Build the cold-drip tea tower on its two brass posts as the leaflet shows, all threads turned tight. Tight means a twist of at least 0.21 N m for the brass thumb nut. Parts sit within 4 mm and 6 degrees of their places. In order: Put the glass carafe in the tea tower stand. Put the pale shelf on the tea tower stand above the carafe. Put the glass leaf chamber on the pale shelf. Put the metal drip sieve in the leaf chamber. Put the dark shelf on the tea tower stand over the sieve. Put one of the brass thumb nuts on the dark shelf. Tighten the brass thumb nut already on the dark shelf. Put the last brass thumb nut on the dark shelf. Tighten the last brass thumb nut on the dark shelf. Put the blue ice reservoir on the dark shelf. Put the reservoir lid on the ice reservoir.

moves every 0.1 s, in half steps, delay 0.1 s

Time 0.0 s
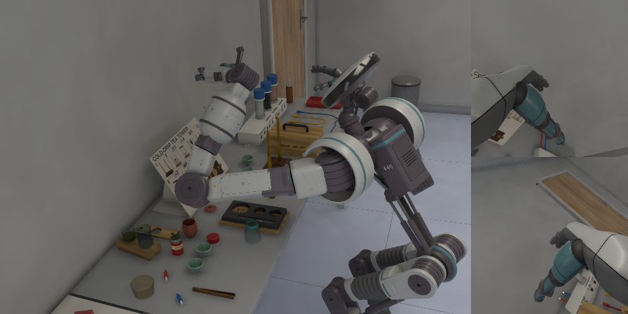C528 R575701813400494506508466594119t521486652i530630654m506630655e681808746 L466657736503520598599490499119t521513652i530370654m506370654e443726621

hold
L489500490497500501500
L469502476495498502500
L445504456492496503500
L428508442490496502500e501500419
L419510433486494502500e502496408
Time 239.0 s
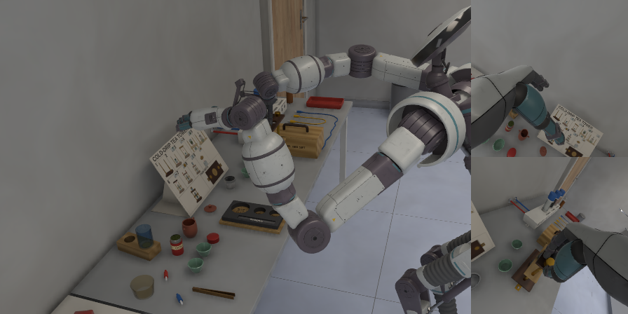C528 R512726751499600499536501593018t519537653i533574654m509579654e612668759 L455667634480549585597500523119t521514652i530370654m506370654e537746579

R502502501502598496500e435450390
R500498500501590498500t504513496i499497499e445452388 Le498498499
R500498500501564498500e462476416 Le499500502
R498496499500530500500
Rt503511497i499494498
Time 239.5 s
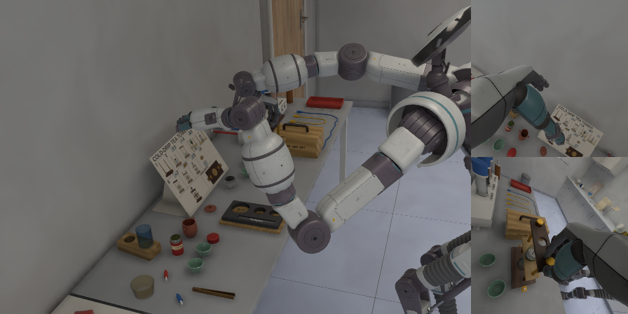C528 R512726751500600500584500554018t521539652i533576654m509579654e601660737 L455668634480549585597500523119t521514652i530370654m506370654e537746579

Rt502507499i499495499m499495498
R500498500
R500496500500496500500t501504499i500498499m500498499
R500496500500492500500t500501499i500501500m501500500
R500496500500478500500t500500499m501501500e511494523
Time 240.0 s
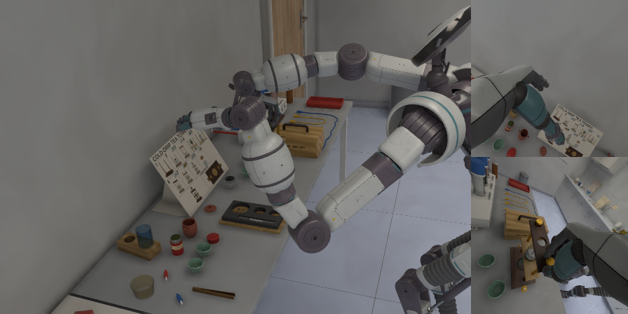C528 R512726751500600500583500556020t521537653i534576654m509580654e601660738 L455667634480549585597500523119t521514652i530370654m506370654e537746579

R500496500500460500500i500501500m500501500e523496544
R500498500498430499500t500499500i500501500m500501500e539506576
R501502498498404499500t500498500i500502500m500502500e555522604
R500500500499388502500t500494500i500506500m500506500e570516613 Le496502498
R500500500499384502500t500493501i500507500m500505500e577504609
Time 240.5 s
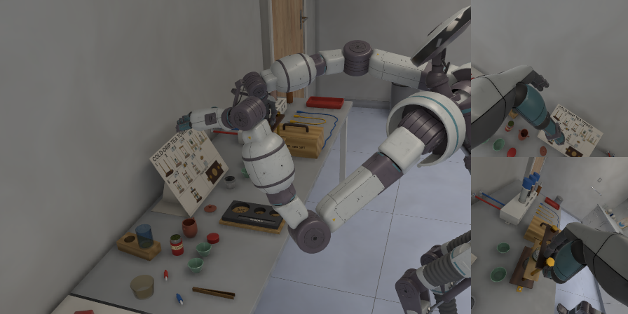C528 R512726751501600500532500595026t521534652i534579655m509583654e612662757 L455668634480549585597500523119t521514652i530370654m506370654e537747579

R503496499499384502500t500495501i500506500m500503500
R504502495497384501500t500498501e588508599 Le502500501
R504500497497384501500i500502500
R503504499497384501500t501501500e596518587
R504504502496388503500
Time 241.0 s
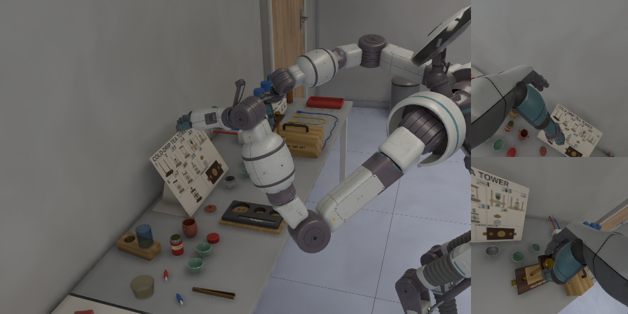C528 R512726750501600501436500577036t521530653i534586655m509586654e633663780 L455667634480549585597500523119t521514652i530370654m506370654e537746579

R504502500496396503500e575530562
R504502500496404503500 Le500498496
R503502499496414500500
R499494502496420500500
R502506501496422500500
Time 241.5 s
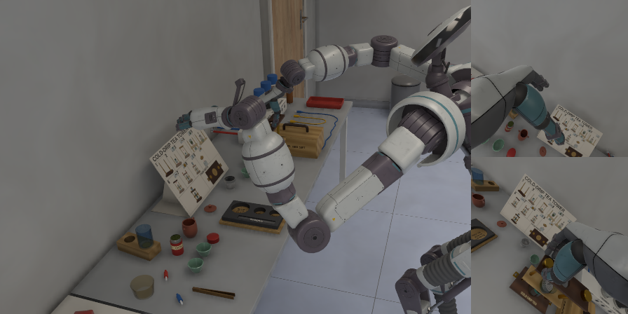C528 R513725750501600501400501506035t521530653i534586654m509586654e646670790 L455667634480549585597500523119t521514652i530370654m506370654e537746579

R499504502497424501500
R499502502497426501500
R500502500497424501500
R500502500498420499500
R500502500498416499500
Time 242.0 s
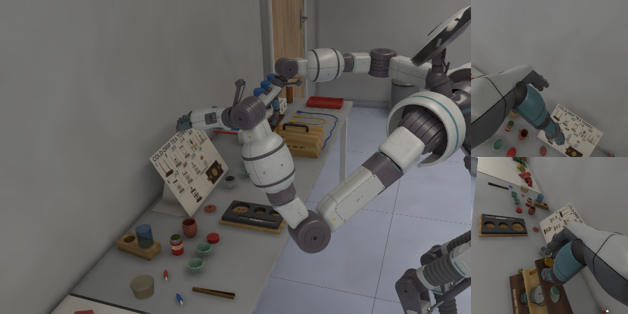C528 R513726751499600501419500442035t521530653i534586655m509586654e643683789 L455667634480549585597500523119t521514652i530370654m506370654e537746579

R501502498496432498500
R501502498497464496500
hold
hold
R501502498500500500500
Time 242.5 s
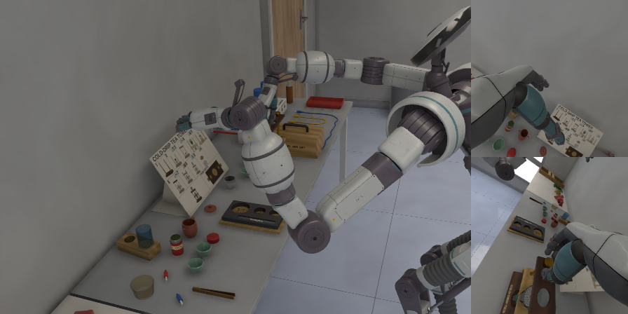C528 R514726751500600500440500420035t521530653i534586655m509586654e636687784 L455667634480549585597500523119t521514652i530370654m506370654e537746579

hold
hold
R500502500500504500500t500504500i500497500m500496500
R501504498500508500500t500505500i500495500m500495500
R501504498500510500500t500505500m500495500
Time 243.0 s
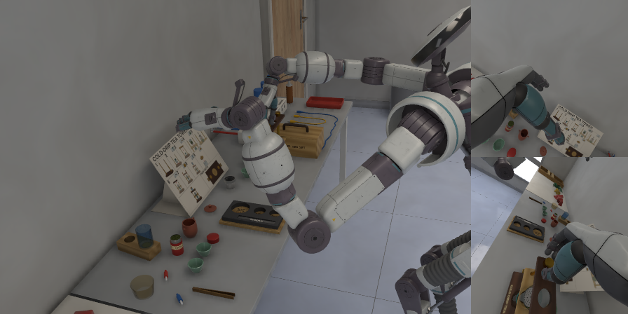C528 R513726750500600500438500421030t522533653i534583655m509583655e637688785 L455667634480549585597500523119t521514652i530370654m506370654e537746579

R500502500500512500500t500504500i500495500m500495500
R499500502500518500500t500504500i500495500m500495500
R500500500500526500500t500504500i500495500m500495500
R500500500500548500500t500499500i500495500m500500499e533476524
R500500500500568500500i500495500
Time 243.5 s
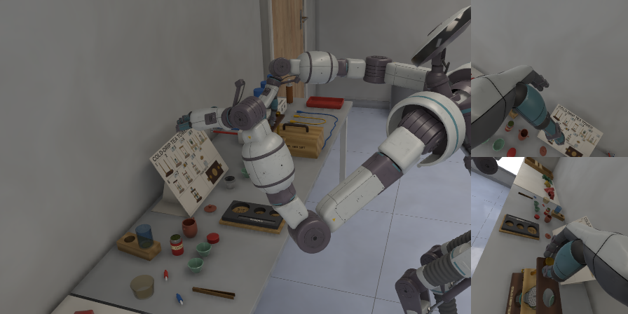C528 R513727750500600500422501437021t521536654i534576655m509578655e641686788 L455667634480549585597500523119t521514652i530370654m506370654e537746579

R500498500500578500500t501502500i500499500m500499500
R501500498499578502500t501508498i499498499m500495499
R498500499499578502500t501513497i499496498m499492498
R497500501500578500500t501516496i499494498m499491497
R497500501502578501500t501514496
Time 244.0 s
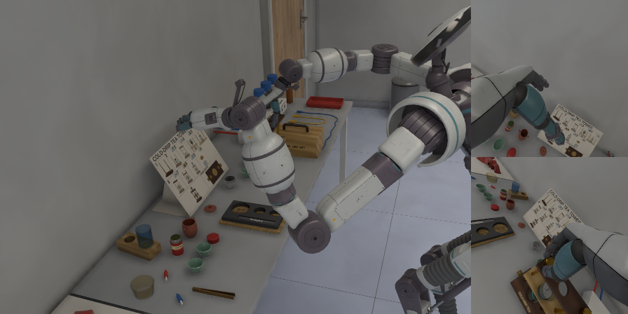C528 R513726750501600499400501500018t522538653i534574654m509579655e646675791 L455667634480549585597500523119t521514652i530370654m506370654e537746579

R497500501502582501500
R497500501503590499500
R496500503501598498500
R496500503501604498500e429472444
R496500503503606499500
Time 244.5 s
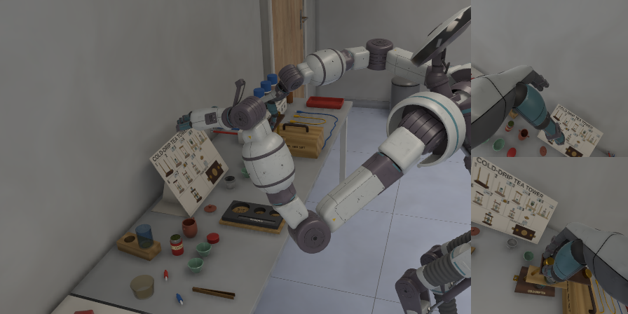C528 R512726750500600498431501572018t522538653i534574654m509578655e636668783 L455667634480549585597500523119t521514652i530370654m506370654e537746579

R496500503504608497500
R496500503502608496500e411502416
R496500503502608496500e417494410
R499498502502608496500
R499498502502608496500e423502401
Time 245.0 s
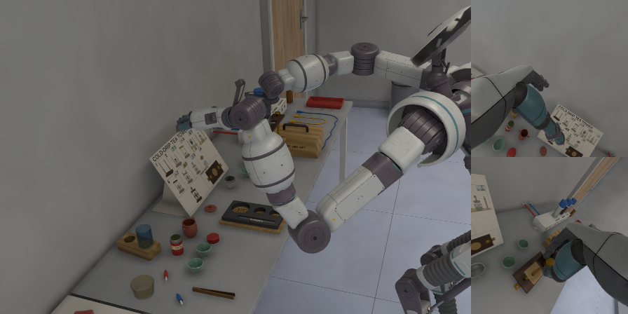C528 R512726751499600499517501598018t521537653i534573654m509578655e615668763 L455667634480549585597500523119t521514652i530370654m506370654e537746579

R500502500501606498500e430474396
R500500500501598498500e438448389 Le499500502
R500500500501590498500e444452385 Le498500504
R498498499501564498500e460474412 Le498500504
R498496499500530500500
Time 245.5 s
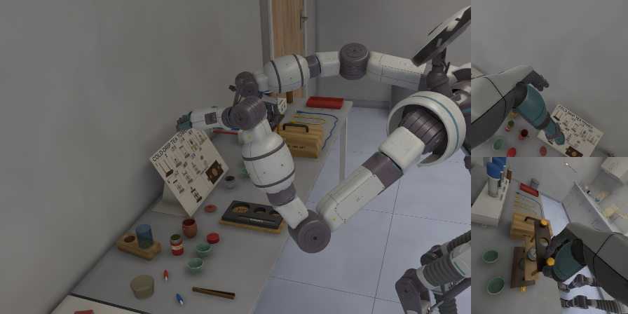C528 R512726751500600501583500556017t521538653i534573654m509579655e601660738 L455667634480549585597500523119t521514652i530370654m506370654e537746579

hold
hold
R498496499498496499500t501512497i499496499
R498496499500488500500t500506499i500498500m500496499
R499496497500470500500t500499500i500500499m500499500e516494532
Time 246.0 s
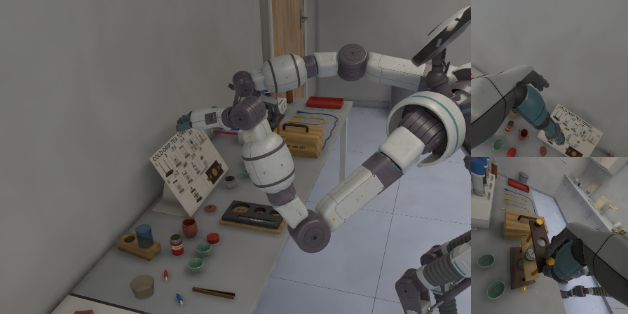C528 R512726751500600500583500556018t521538653i534574655m509579655e601660737 L455667634480549585597500523119t521514652i530370654m506370654e537746579

R501496498499450502500i500500499m500501500e529496560
R500498500497422501500i500500499e548508591
R500496500497398501500t500499499i500501500m500501499e561516609 Le502498501
R501502498499386502500t500498499i500502500m500502499e570514613
R501502498499384502500t499494500i500507501m500506500
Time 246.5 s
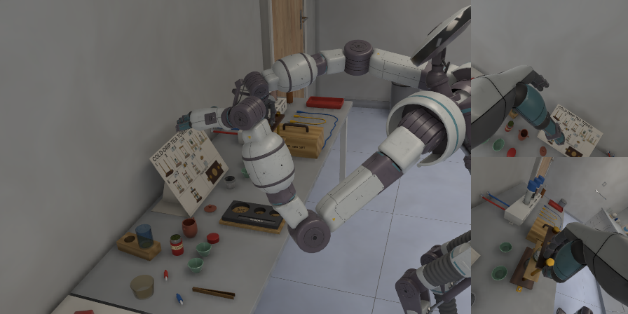C528 R512726751501600500536500593022t522536653i534575654m509581655e609661753 L455667634480549585597500523119t521514652i530370654m506370654e537746580

R503500499499384502500t499492501i500509501m500506500e584498602
R504498497497384501500m500503500
R505504498497384501500t500498500i500505500
R504504500497384501500t501501500
R504504500497390501500e586524572
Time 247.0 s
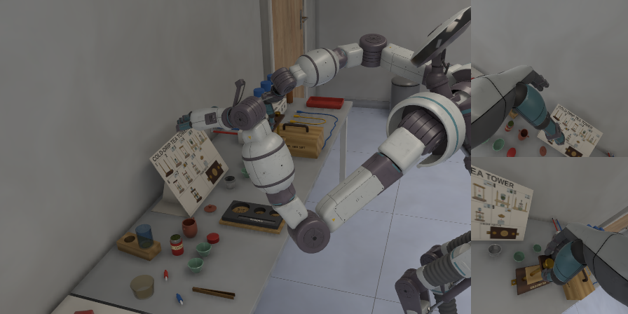C528 R512726750501600501432500573036t521529653i534585655m509586655e634663781 L455667634480549585597500523119t521514652i530370654m506370654e537746579

R504502500495398502500
R503500499495406502500
R504506502496416500500e538542531
R502502501497420501500
R500502500497422501500e515542511
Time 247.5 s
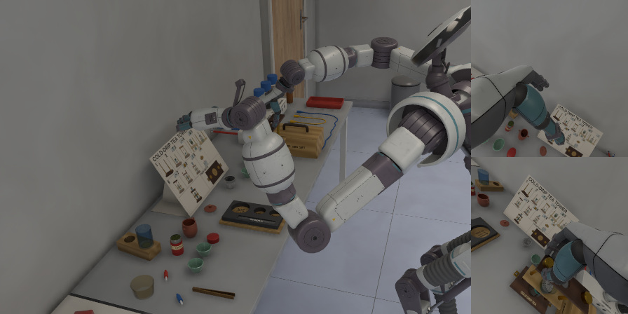C528 R513726750501600502400501502035t521530653i534586655m509586655e646671791 L455668634480549585597500523119t521514652i530370654m506370654e537747579

R500500500496424503500
R501500503496426500500
R502508501496424498500
R500504500498418499500
R499504497498418499500
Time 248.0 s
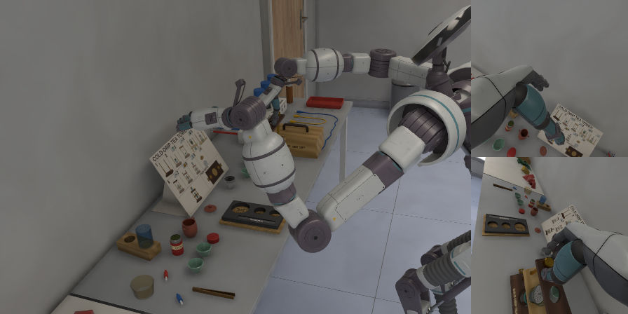C528 R513726751499600501421500438035t521530653i534586655m509586655e642684789 L455667634480549585597500523119t521514652i530370654m506370654e538746580

R501502498498442499500
R499500497499472497500
hold
hold
hold
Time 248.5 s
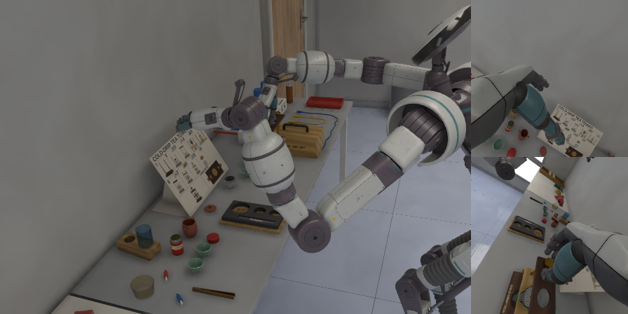C528 R514726750500600501440500420035t521530653i534586655m509586655e636687784 L455667634480549585597500523119t521514652i530370654m506370654e538746580

hold
R500504500500504500500t500503500i499497500m500497500
R500504500500508500500t500505500i499495500m500494500
R502504501500510500500t500505500i500495500
R500500500500512500500t500505500i500495500m500494500
R500500500500518500500t500504500i500495500m500494500
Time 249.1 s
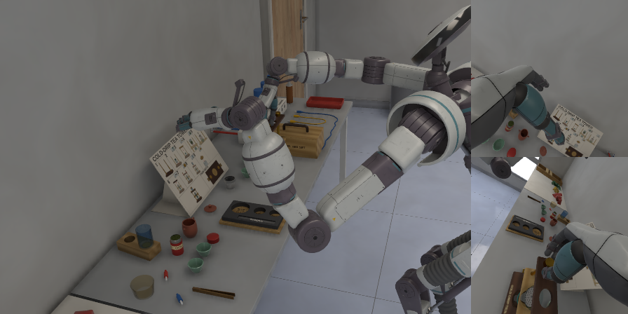C528 R513726750500600501437501422027t522534653i533582655m509581655e637687785 L455667634480549585597500523119t521514652i530370654m506370654e538746580

R500500500500528500500t500504500i500495500m500498500
R500500500500548500500t500499500i500495500m500500499
R500500500500566500500i500495500e544466529
R500500500499576502500t500502499i500499500m500498499
R500500500499578502500t500508498i499498499m500495499
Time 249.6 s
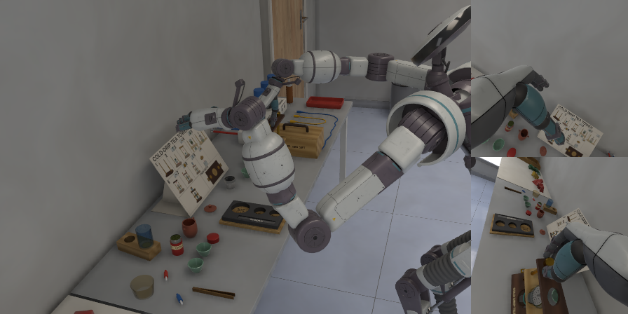C528 R513726750501600500412501453022t521535654i534575655m509579655e645681790 L455667634480549585597500523119t521514652i530370654m506370654e537746580

R497500501499578502500t501513497i499496498m500493498
R497500501500578500500t502515496i499493497m500491497e503464499
R497500501502580501500i499494498
R497500501502584501500
R497500501502590501500m499492497e457464469
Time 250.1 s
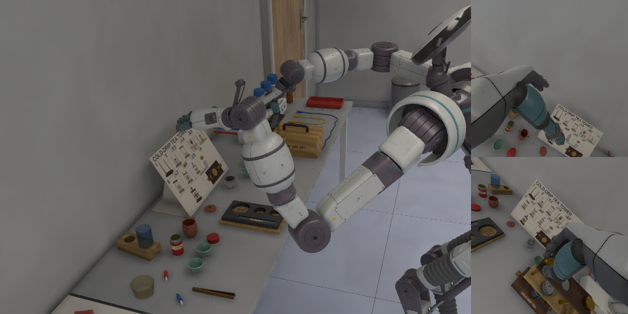C528 R513727750500600500402500521018t522538653i534574654m510578655e644672790 L455667634480549585597500523119t521514652i530370654m506370654e538746580

R496500503501596498500t500514496
R496500503501602498500e427470443
R496500503503606499500
R496500503503608499500
R496500503502610496500e413502417
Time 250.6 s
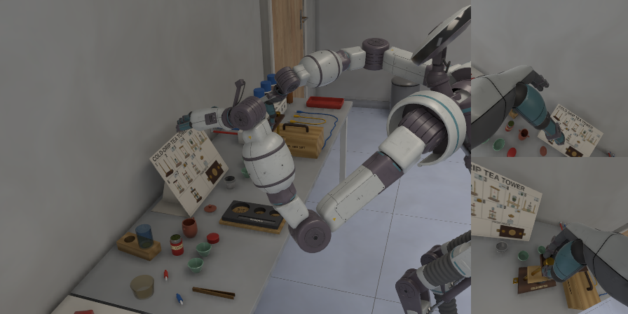C528 R512726750499600499453500588018t522537653i534574654m509578654e628668776 L455667634480549585597500523119t521514652i530370654m506370654e538746580

R498500504502610496500e411494407
R497498501502608496500
R497498501502608496500e425504402
R499502502502606496500e430472391
R500500500502598496500e439446387
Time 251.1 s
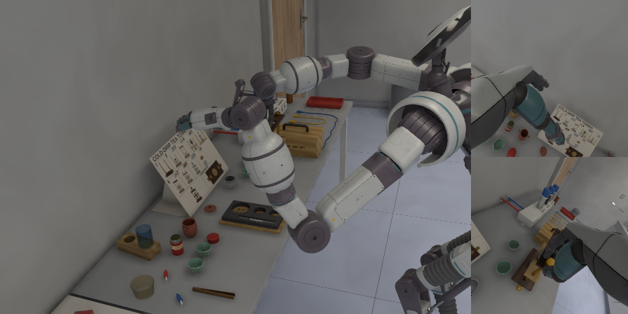C528 R512727751499600499545501589018t520537653i533573654m509578654e608667753 L455667634480549585597500523119t521514652i530370654m506370654e537746579

R501500498501590498500e447450388 Le503500499
R500498500500564500500e462474418 Le502502496
hold
R498498499498506499500
hold
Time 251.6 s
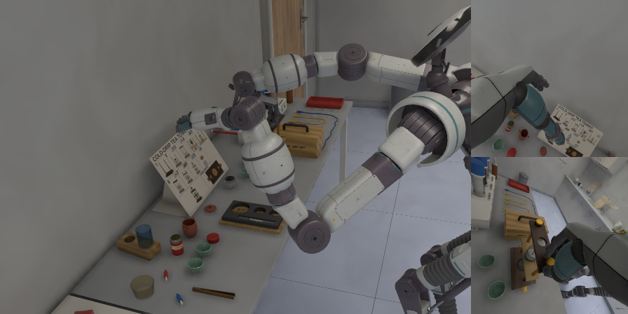C528 R512726751500600501584500554018t521538653i533573654m509579655e601660737 L455668634480549585597500523119t521514652i530370654m506370654e537746579

hold
R499496497500496500500t502512497i499497499
R501496498500488500500t501506499i500498500m500496499
R501496498499472502500t500499500i500499500m500499500e518494537
R501496498499450502500i500500499m500501500e529496560
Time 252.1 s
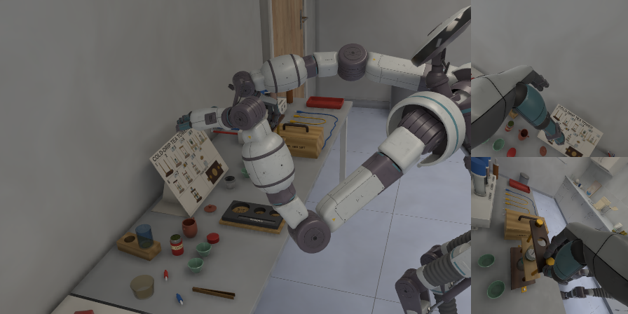C528 R512726751500600500581500558019t521538653i534575655m509579655e602659740 L455667634480549585597500523119t521514652i530370654m506370654e537746579

R500498500498422499500i500500499e547510588
R498498499498398499500t499499499i500501499m500501499e559518605
R501502498497388501500t499498500i500502500m500502499e570516613
R501500498499384502500t499494500i500507501m500506500
R503498499499384502500t500493501i500509501m500506500e586494603
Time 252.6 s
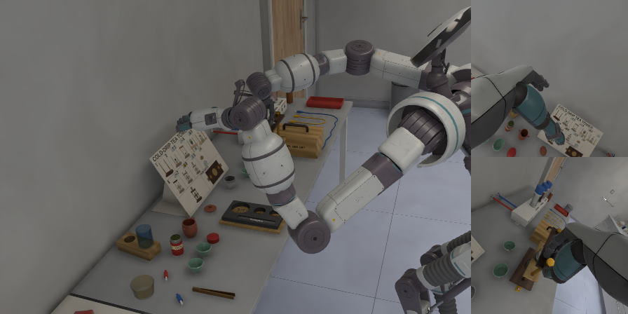C528 R512726751501600500517500599024t521535653i534576654m509581655e617661763 L455668634480549585597500523119t521514652i530370654m506370654e537746579

R505502498497384501500m500504500
R504502500496384503500t501499500i500504500m500501500
R503504499496384503500
R504504500497392501500i500501500e584528571
R504504500496400500500
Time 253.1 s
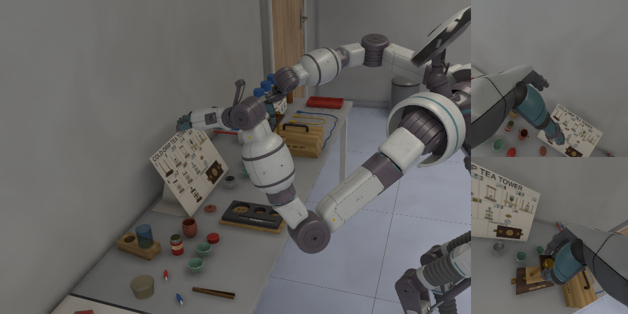C528 R512726750501600501425500566035t521530653i534585655m509586655e638665784 L455667634480549585597500523119t521514652i530370654m506370654e537746579

R503500499495408502500e557528543
R502506501495416502500
R501502503497420501500
R501506503496422500500
R501502503496424500500
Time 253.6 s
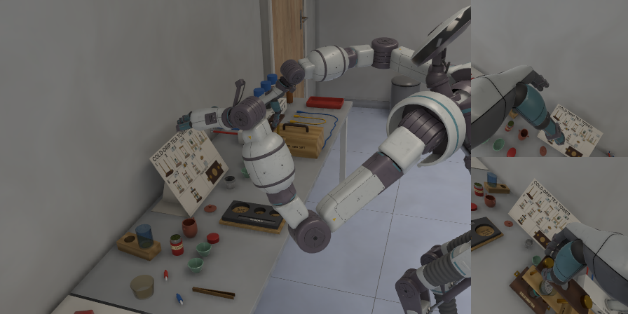C528 R513726750500600502400500494035t521530653i534585655m509586655e647674791 L455667634480549585597500523119t521514652i530370654m506370654e537746579

R501502503496426500500e489548495
R500502500498424499500e473556483
R500502500498420499500
R499506497497418496500
R498502499496442498500
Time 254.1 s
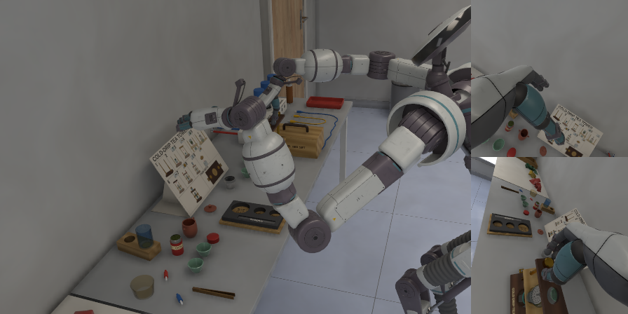C528 R514726751499600501426500433035t521530653i534585655m509586655e639687787 L455667634480549585597500523119t521514652i530370654m506370654e537746579

R499502497498472499500
hold
hold
R501500498
hold
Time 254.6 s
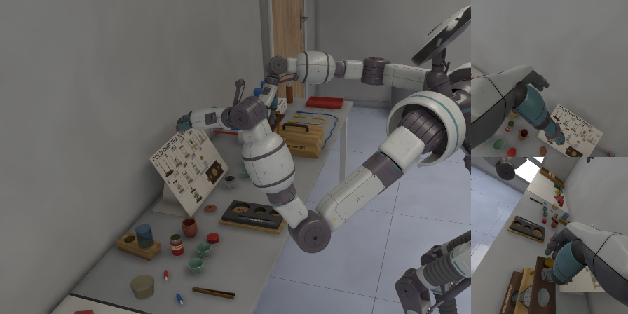C528 R514726751499600500441500420035t521530653i534585655m509586655e636688784 L455667634480549585597500523119t521514652i530370654m506370654e537746579

R498502499501502498500t500502500i500497500m500496500
R500502500501506498500t500504500i500495500m500494500
R503502499500508500500i500495500
R503504499500510500500t500504501i500495500m500494500
R499502502500514500500t500503501i500495500m500494500
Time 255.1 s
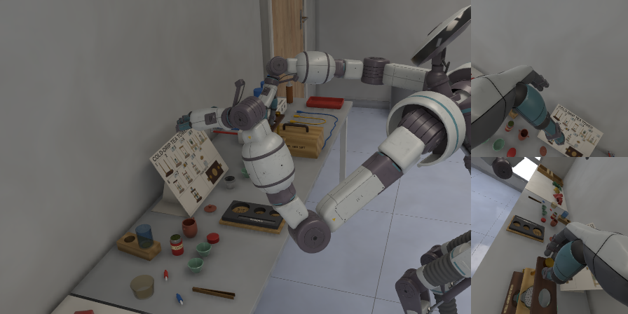C528 R514726750500600500437500422026t521534653i534581655m509581655e637688785 L455667634480549585597500523119t521514652i530370654m506370654e537746579

R499500502500520500500t500504500i500494500m500499500
R500500500500532500500t500506500i500494500m500500499e526484519
R500500500500554500500t500502499i500494500
R500500500500572500500t501504499i499498499m500496499
R500500500499578502500t502510497i499497498m500493498e537454524
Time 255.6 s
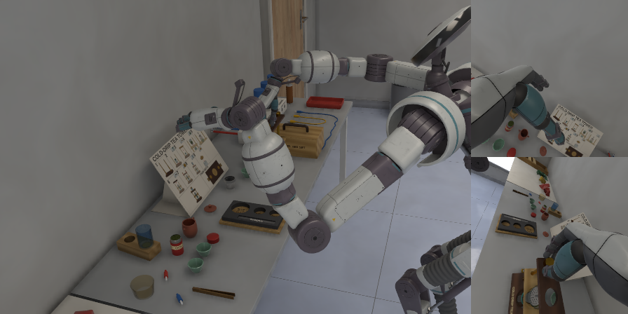C528 R513726750501600500416501445020t521536654i534574655m509580655e644683790 L455667634480549585597500523119t521514652i530370654m506370654e537746579

R497502501499578502500t502515496i498495497m499490497
R497502501500578500500i499494498e511464505
R497500501502578501500
R497500501502580501500
R497500501500584500500m500492497
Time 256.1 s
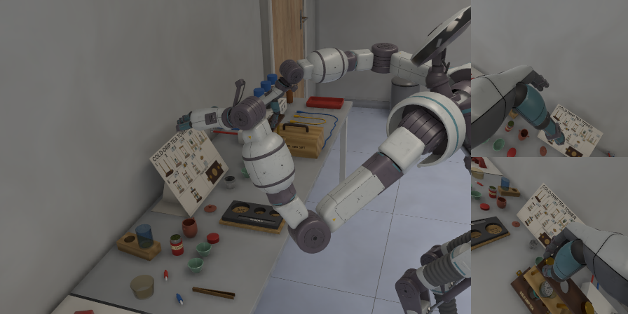C528 R513726750501600500401501511018t522538653i534574654m508578655e645673790 L455667634480549585597500523119t521514652i530370654m506370654e537746579

R497500501500592500500e453464464
R496500503503598499500
R496500503503604499500e423472439
R496502503501608498500
R496500503501608498500e414494424
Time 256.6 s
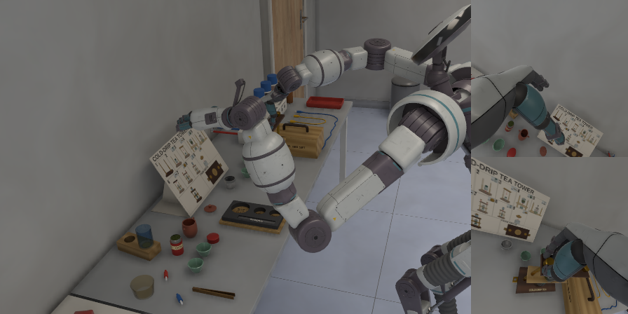C528 R512726750499600499442501581018t522537653i534574654m509578655e630668779 L455668634480549585597500523119t521514652i530370654m506370654e537746579

R496500503502608496500e414498415
R497500501504608497500e412496405
R497498501504608497500
R497500501501608498500t500515496e425496400
R500502500499604497500e435464394
